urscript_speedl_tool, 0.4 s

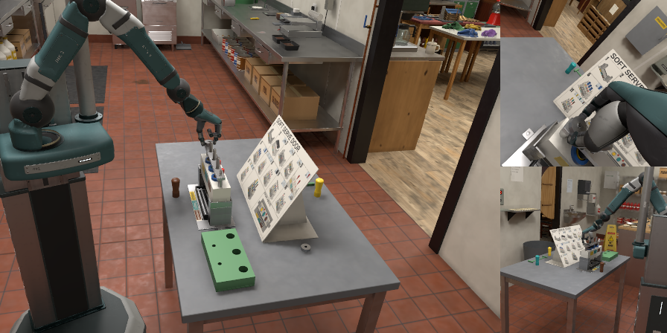R -98 663 1357, 1 100 1, 92 -1 39, 14, tips 15 25 125, 15 65 126, 7 44 72. Base. Camera 1714, 4 49 87, 100 -7 0

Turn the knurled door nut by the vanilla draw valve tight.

speedl(in_tool([0.000, 0.000, 0.000, 0.00, 0.00, 0.00]), a=5)
rq_move(207)
set_thumb([-0.031, -0.003, 0.000])
set_index([0.028, 0.004, 0.000])
set_middle([0.000, 0.000, 0.000])
set_base([0.000, 0.000, 0.000])
